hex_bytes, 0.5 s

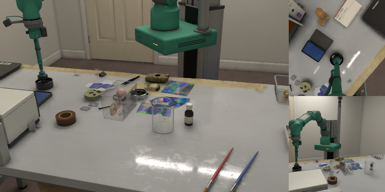R -430 489 1209, 0 100 0, -49 0 87, 0. Camera 539, -1 44 90, 100 3 0

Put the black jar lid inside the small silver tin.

8087F687D800800800FFF
